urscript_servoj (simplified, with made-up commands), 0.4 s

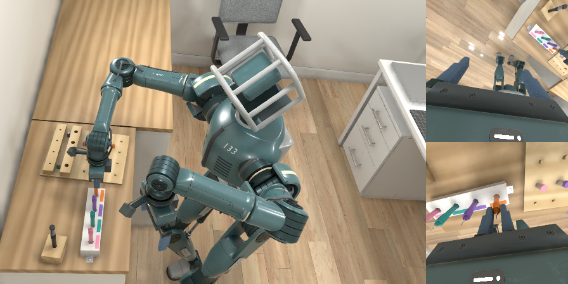R joints 89 38 -99 100 -92 81 -97, 464 -152 119, 0 0 -100, -35 -94 0, 16. L joints 148 39 -125 84 -49 101 -144, 439 254 451, 0 0 -100, 0 -100 0, 110. Torso joints 404. Base. Camera 735 791 1428, -41 -55 -72, -89 42 19
right: servoj([1.5605, 0.6609, -1.7198, 1.7386, -1.6085, 1.4216, -1.6989])
right: rq_move(218)
left: servoj([2.5812, 0.6774, -2.1803, 1.4652, -0.8557, 1.7713, -2.5213])
left: rq_move(0)
set_torso([0.404])
set_base([0.000, 0.000, 0.0000])

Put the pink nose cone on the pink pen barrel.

right: servoj([1.5596, 0.6598, -1.7205, 1.7381, -1.6091, 1.4214, -1.6981])
right: rq_move(175)
set_base([0.000, 0.000, -0.0001])
